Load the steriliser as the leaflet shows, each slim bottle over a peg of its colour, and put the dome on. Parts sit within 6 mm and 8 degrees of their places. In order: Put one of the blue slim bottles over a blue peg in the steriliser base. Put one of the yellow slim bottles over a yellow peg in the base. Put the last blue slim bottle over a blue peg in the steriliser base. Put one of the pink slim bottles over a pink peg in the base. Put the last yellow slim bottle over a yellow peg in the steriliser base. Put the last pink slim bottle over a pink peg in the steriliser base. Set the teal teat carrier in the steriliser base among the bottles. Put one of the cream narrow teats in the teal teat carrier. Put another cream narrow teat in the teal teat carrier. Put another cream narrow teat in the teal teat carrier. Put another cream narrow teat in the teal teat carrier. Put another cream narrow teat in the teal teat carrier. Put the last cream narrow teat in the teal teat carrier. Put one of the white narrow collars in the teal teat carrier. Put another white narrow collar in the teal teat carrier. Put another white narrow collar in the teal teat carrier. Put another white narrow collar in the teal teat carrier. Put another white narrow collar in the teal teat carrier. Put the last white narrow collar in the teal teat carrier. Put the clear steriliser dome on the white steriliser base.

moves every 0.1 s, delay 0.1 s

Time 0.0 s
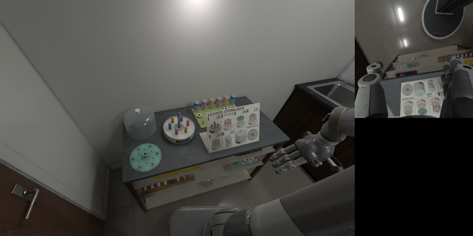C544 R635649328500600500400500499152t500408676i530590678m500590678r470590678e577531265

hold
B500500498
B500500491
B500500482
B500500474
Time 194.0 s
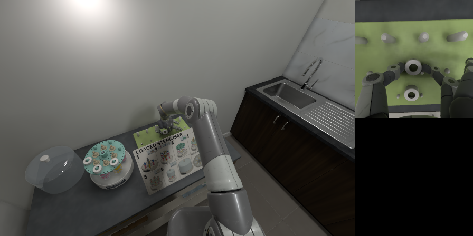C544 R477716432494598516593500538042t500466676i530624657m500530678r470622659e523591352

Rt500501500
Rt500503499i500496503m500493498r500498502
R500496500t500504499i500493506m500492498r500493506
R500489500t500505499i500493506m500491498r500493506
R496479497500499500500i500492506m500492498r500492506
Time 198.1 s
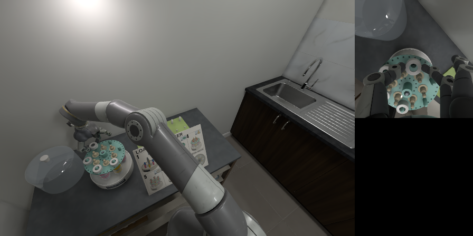C544 R379670370484599507538500592038t500467676i530600674m500529678r470600674e477579323

R501509500e502505505
R501506501
hold
R500501499
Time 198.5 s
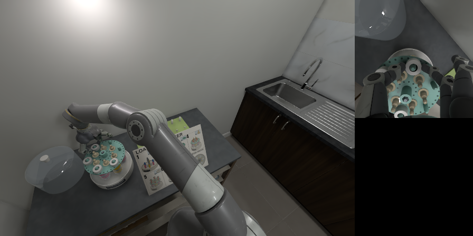C544 R379674370484599507538500592038t500467676i530600674m500529678r470600674e477582325

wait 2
R500500500
hold
Rt500504499m500495499
Rt500501500m500498500
Rt500499500m500501500
Rt500498500m500502500
Rt500496500m500503500
Rt500495500m500504500
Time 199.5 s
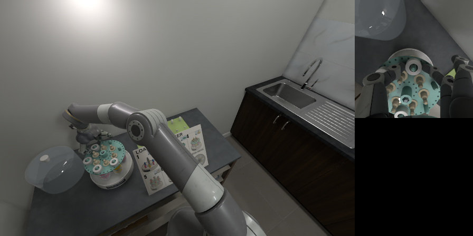C544 R379674370484599507538500592042t500466676i530600674m500531678r470600674e477582325

Ri500512493m500505500r500512493
Ri500516490r500518489
Ri500516489m500503500r500518488
Ri500513490r500513490
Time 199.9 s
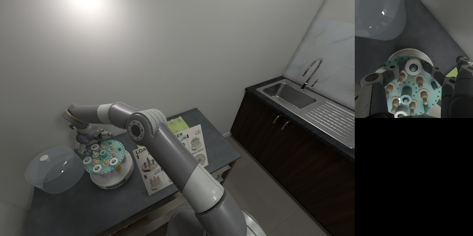C544 R379674370484599507538500592051t500461676i530612667m500535678r470613666e477582325

R500499500i500510492r500508493
R501493500r500506495
R503485500500499500500i500504497
R509476503500498500500
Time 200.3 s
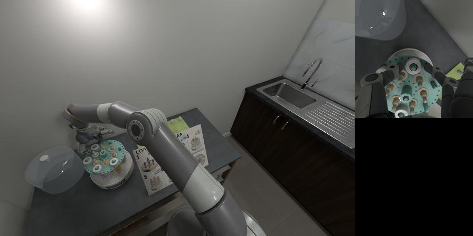C544 R380673370484599507538500592052t500461676i530623658m500536678r470624658e478581325

R517470508500496500500
R531475516500492500500
R542485522500490500500
R546494526500489500500
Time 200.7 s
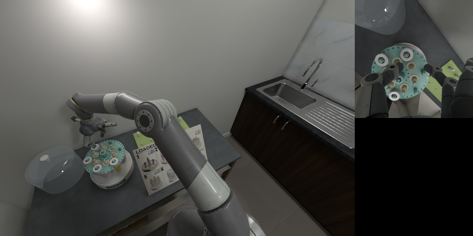C544 R390662375483598506530499596052t500461676i530625657m500536678r470625657e485573326

R545498526499488500500
R545501527499489500500e533495516
R544502528500489500500e532498516
R544502529500488499500
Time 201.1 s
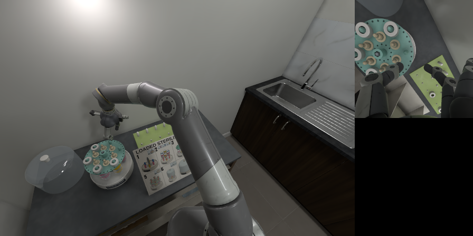C544 R410661387482598503512499599052t500461676i530625657m500536678r470625657e501567332

R544501529500489499500
R543502529499489500500
R543502529499489500500
R544502529500489500500
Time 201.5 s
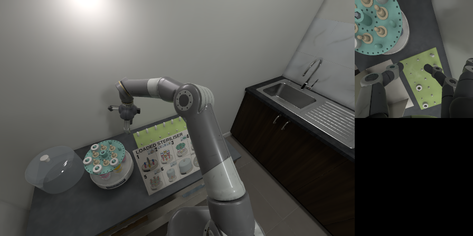C544 R429662399482598499494500600052t500461676i530625657m500536678r470625657e513567338

R544503528500489499500
R544502528500488499500e523510511
R545502528500488500500
R546502526500489500500
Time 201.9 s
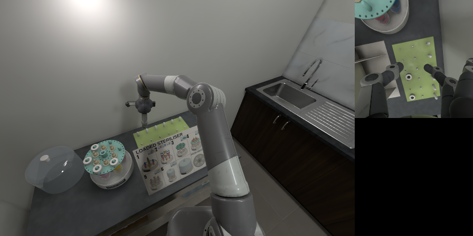C544 R449663412483598496476499597052t500461676i530625657m500536678r470625657e524571343

R546502524500489499500
R546502522500489499500
R548503521500489500500
R549502519500489500500
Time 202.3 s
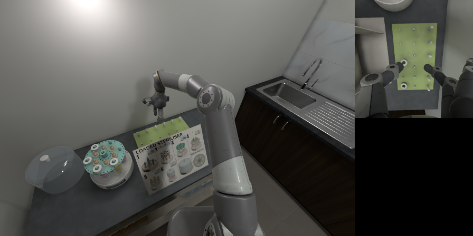C544 R470664422484598493459500591052t500461676i530625657m500536678r470625657e533574346

R549501516500488499500
R550502513500488499500e522508503
R551503511500489500500
R551506508500489500500
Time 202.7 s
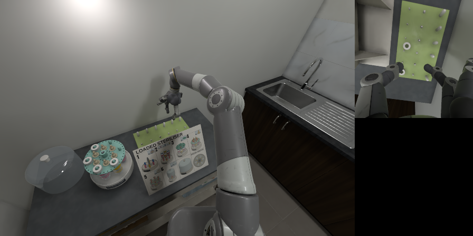C544 R493665429485598491443499582052t500461676i530625657m500536678r470625657e543577348

R548512505500490499500
R536527502500492499500
R524541501500494500500
R518548500500496500500
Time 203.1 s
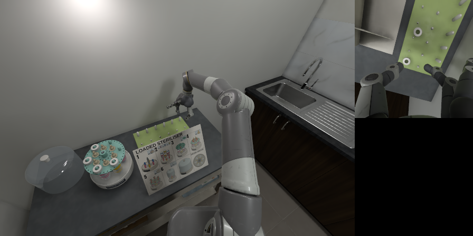C544 R511674431487598489432499573052t500461676i530625657m500536678r470625657e552581348

R516550500500497499500e511524507
R514549499500497499500
R514547499501497500500
R512538499501498500500
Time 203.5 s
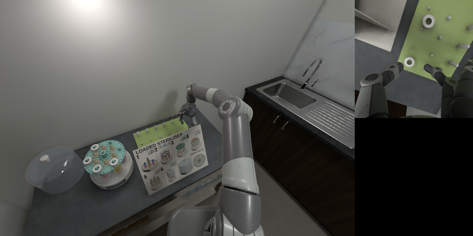C544 R518696431488598487428500569052t500461676i530625657m500536678r470625657e556592352

R509528499500498500500
R505518500
R502510500
R502505499
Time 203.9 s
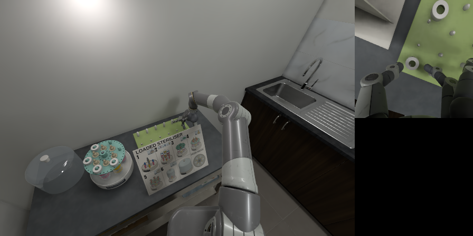C544 R522708430488598487426500568052t500461676i530625657m500536678r470625657e558599353

hold
R500501500
hold
hold
hold
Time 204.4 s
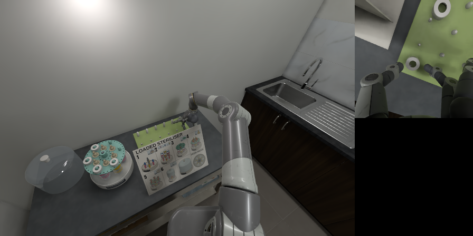C544 R522709430488598487426500568052t500461676i530625657m500536678r470625657e558600353

R501507499501499500500t500499500m500502500
R501514499
R500514499
R500511500t500499500
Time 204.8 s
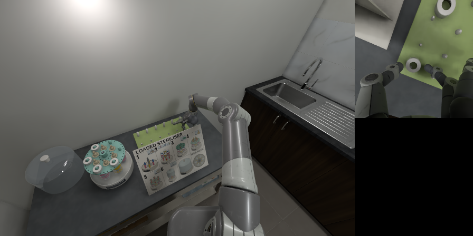C544 R522713430488599488426499567054t500461676i530625657m500538678r470625657e558601354

R500507500
R500504500
R500502500
hold
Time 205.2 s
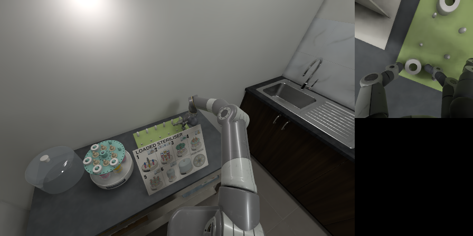C544 R522715430488599488426499567055t500460676i530625657m500538678r470625657e558603354

R500500500
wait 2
Rt500509500m500491500
Rt500502500m500498500
Rt500505499i500498502m500493498r500496503
Rt500505500i500500499m500494500r500501500
